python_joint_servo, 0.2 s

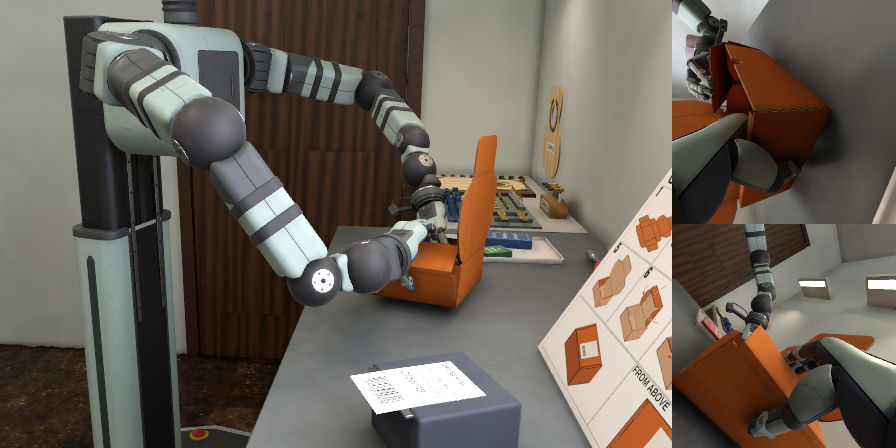R joints 78 33 36 61 -66 -38 -79, 525 -101 85, 17 73 -66, 4 67 75, 70, tips 10 -5 104, 18 79 107, 3 76 105, -10 84 102. L joints 79 42 73 95 20 5 -142, 538 96 20, 49 2 -87, -4 100 -1, 3, tips 12 -31 102, 20 -46 103, 4 -48 103, -10 -49 101. Torso joints 724. Base. Camera 737 -1059 390, -33 91 -25, 94 34 1
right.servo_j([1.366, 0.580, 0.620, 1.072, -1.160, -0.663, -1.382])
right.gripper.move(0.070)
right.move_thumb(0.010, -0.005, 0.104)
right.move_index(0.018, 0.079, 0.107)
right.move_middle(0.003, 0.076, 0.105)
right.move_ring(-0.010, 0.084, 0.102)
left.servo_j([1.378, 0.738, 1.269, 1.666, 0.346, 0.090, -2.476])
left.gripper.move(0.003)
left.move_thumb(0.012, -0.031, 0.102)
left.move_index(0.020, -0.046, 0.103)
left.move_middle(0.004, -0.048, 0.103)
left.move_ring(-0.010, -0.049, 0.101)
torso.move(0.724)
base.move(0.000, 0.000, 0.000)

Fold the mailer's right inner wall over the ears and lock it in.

right.servo_j([1.345, 0.575, 0.638, 1.050, -1.167, -0.670, -1.375])
right.gripper.move(0.014)
right.move_thumb(0.015, 0.039, 0.099)
right.move_index(0.017, 0.064, 0.107)
right.move_middle(0.003, 0.067, 0.104)
right.move_ring(-0.010, 0.076, 0.102)
left.servo_j([1.361, 0.721, 1.258, 1.634, 0.346, 0.078, -2.483])
left.gripper.move(0.001)
left.move_thumb(0.017, -0.059, 0.087)
left.move_index(0.017, -0.033, 0.097)
left.move_middle(0.004, -0.041, 0.101)
left.move_ring(-0.010, -0.046, 0.100)
